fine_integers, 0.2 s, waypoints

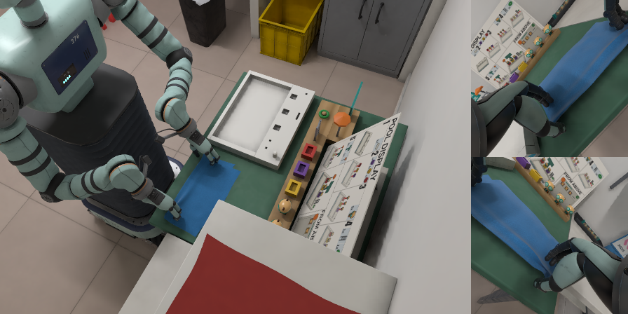R 478 -199 17, 1 0 -100, 100 -9 1, 36, tips 13 15 105, 18 64 105, 3 63 106. L 486 2 17, 1 0 -100, -100 8 -1, 43, tips 13 -12 104, 18 -67 106, 4 -68 105. Base. Camera 907 -470 1056, -28 43 -86, 89 45 -6
47773,-19860,1661,23110,21192,94,3639,1273,1450,10492,1785,6354,10537,312,6346,10559,48596,171,1717,-21276,22999,-47,4312,1265,-1161,10437,1767,-6705,10551,359,-6761,10532,0,0,0

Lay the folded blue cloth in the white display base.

47746,-19900,1308,23105,21201,112,2971,1273,1951,10492,1785,5954,10537,314,5956,10544,48579,194,1296,-21278,23021,-53,3774,1267,-1540,10438,1768,-6336,10551,363,-6368,10515,-79,-6,7
